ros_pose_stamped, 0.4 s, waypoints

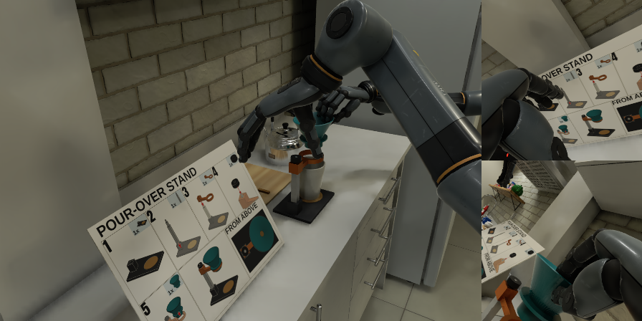R 501 -252 1068, 55 44 -70, 55 44 71, 0, tips 17 44 122, 25 59 124, 6 56 125, -14 64 120. L 574 194 1182, 0 0 -100, -100 0 0, 96, tips 17 13 122, 29 -106 123, 6 -107 125, -18 -107 121. Base. Camera 491 783 1466, 23 -86 -45, -97 -23 -5
right_pose: {position: {x: 0.5012, y: -0.2523, z: 1.0680}, orientation: {x: 0.397, y: 0.833, z: 0.347, w: 0.167}}
right_gripper: {position: 0.0000}
right_thumb: {thumb_x: 0.0170, thumb_y: 0.0439, thumb_z: 0.1219}
right_index: {index_x: 0.0246, index_y: 0.0593, index_z: 0.1242}
right_middle: {middle_x: 0.0056, middle_y: 0.0565, middle_z: 0.1249}
right_ring: {ring_x: -0.0141, ring_y: 0.0638, ring_z: 0.1204}
left_pose: {position: {x: 0.5745, y: 0.1940, z: 1.1819}, orientation: {x: 0.707, y: -0.707, z: -0.001, w: 0.001}}
left_gripper: {position: 0.0960}
left_thumb: {thumb_x: 0.0169, thumb_y: 0.0127, thumb_z: 0.1220}
left_index: {index_x: 0.0291, index_y: -0.1060, index_z: 0.1235}
left_middle: {middle_x: 0.0056, middle_y: -0.1069, middle_z: 0.1246}
left_ring: {ring_x: -0.0180, ring_y: -0.1070, ring_z: 0.1210}
base: {forward: 0.0000, left: 0.0000, turn_left: 0.000}

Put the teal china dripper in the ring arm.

right_pose: {position: {x: 0.5026, y: -0.2503, z: 1.0537}, orientation: {x: 0.390, y: 0.832, z: 0.349, w: 0.183}}
right_thumb: {thumb_x: 0.0212, thumb_y: 0.0731, thumb_z: 0.1055}
right_index: {index_x: 0.0226, index_y: 0.0400, index_z: 0.1157}
right_middle: {middle_x: 0.0056, middle_y: 0.0443, middle_z: 0.1187}
right_ring: {ring_x: -0.0141, ring_y: 0.0608, ring_z: 0.1193}
left_pose: {position: {x: 0.5742, y: 0.1944, z: 1.1821}, orientation: {x: 0.707, y: -0.707, z: 0.000, w: 0.001}}
